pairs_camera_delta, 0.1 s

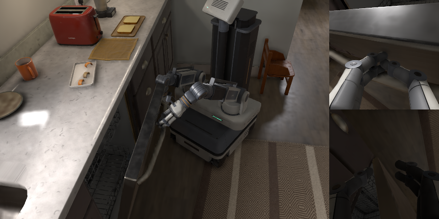R -17 25 1682, -2 77 63, 77 41 -48, 39, tips 0 -28 145, 12 27 146, -12 27 146. L -26 69 1261, -76 64 15, -18 -42 89, 0, tips 0 2 141, 12 -2 145, -12 -1 145. Camera 1682, -7 -73 -68

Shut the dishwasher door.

R: position x=+0 y=+0 z=+0 rotation rx=+0.0 ry=+0.0 rz=+0.0 grip=+1 thumb thumb_x=+0 thumb_y=+0 thumb_z=+0 index index_x=+0 index_y=+1 index_z=+0 middle middle_x=+0 middle_y=+1 middle_z=+0 | L: position x=-65 y=-20 z=+0 rotation rx=-0.5 ry=-1.5 rz=+0.6 grip=+1 thumb thumb_x=+0 thumb_y=+7 thumb_z=+3 index index_x=+0 index_y=-3 index_z=+2 middle middle_x=+0 middle_y=-4 middle_z=+2
